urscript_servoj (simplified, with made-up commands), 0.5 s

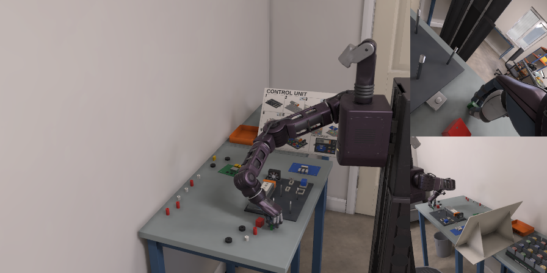R joints 74 -14 -104 57 120 -80 -104, 346 180 21, 0 0 -100, -98 18 0, 6, tips 13 28 105, 20 47 106, 5 46 106, -8 34 55, -18 33 50. Torso joints 651. Base. Camera 268 1549 992, 20 -89 -41, -98 -20 -5
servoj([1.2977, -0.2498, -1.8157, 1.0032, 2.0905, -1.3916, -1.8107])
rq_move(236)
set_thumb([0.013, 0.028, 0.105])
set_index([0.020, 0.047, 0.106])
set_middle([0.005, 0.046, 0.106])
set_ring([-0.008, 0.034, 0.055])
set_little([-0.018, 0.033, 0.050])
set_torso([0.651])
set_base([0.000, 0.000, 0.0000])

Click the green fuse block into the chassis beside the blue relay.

servoj([1.3942, -0.1822, -1.7977, 1.1602, 2.1450, -1.3816, -1.7307])
rq_move(255)
set_thumb([0.014, 0.038, 0.102])
set_index([0.019, 0.044, 0.104])
set_middle([0.005, 0.043, 0.104])
set_ring([-0.008, 0.034, 0.051])
set_little([-0.017, 0.033, 0.046])
set_base([0.000, 0.000, 0.0002])
